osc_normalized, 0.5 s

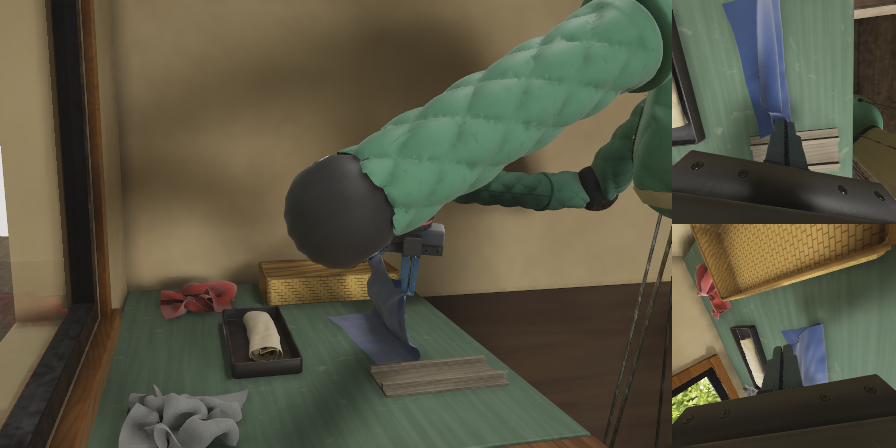R 723 -32 132, 40 44 -81, -54 -60 -59, 2. L 534 146 137, 13 -11 -99, -87 -48 -6, 3. Base. Camera -20 1178 467, 56 -81 -18, -82 -57 1

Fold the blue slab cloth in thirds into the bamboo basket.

[-0.202, -0.230, -0.398, 0.106, -0.093, 0.002, 0.95, -0.195, -0.233, -0.407, 0.099, 0.082, -0.105, 0.92, 0.000, 0.000, 0.000]
